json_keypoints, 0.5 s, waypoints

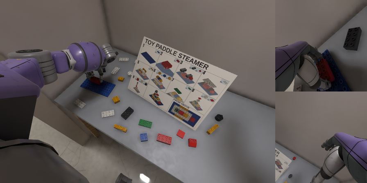R 494 -192 599, 0 0 -100, 100 0 0, 96, tips 15 -12 123, 21 106 124, 4 106 125, -13 107 122. L 430 498 40, -22 -2 -97, 11 -99 0, 57, tips 16 -10 124, 24 -82 125, 7 -83 125, -10 -43 56. Base. Head 30 55. Camera 127 36 613, 50 29 -82, 50 -87 0
{"right": {"points": [493.6, -191.9, 719.3, 435.9, -191.8, 599.1, 551.9, -191.6, 599.4], "thumb": [15.0, -12.0, 123.1], "index": [21.1, 105.6, 124.2], "middle": [4.0, 106.3, 125.3], "ring": [-12.5, 106.7, 121.6]}, "left": {"points": [457.0, 501.0, 156.9, 434.5, 459.5, 40.0, 425.9, 536.4, 40.0], "thumb": [15.8, -10.2, 124.5], "index": [24.1, -82.5, 125.4], "middle": [6.7, -82.5, 125.1], "ring": [-9.9, -43.4, 55.9]}, "base": [0.0, 0.0, 0.000], "head": [0.524, 0.959]}

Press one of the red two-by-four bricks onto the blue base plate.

{"right": {"points": [493.7, -191.9, 719.1, 436.0, -191.8, 599.0, 552.0, -191.6, 599.2]}, "left": {"points": [456.2, 502.0, 148.0, 433.5, 467.1, 31.2, 426.5, 529.4, 30.8], "thumb": [18.5, -48.1, 115.4], "index": [22.4, -62.3, 122.4], "middle": [6.0, -64.2, 120.9], "ring": [-9.9, -43.4, 56.0]}}
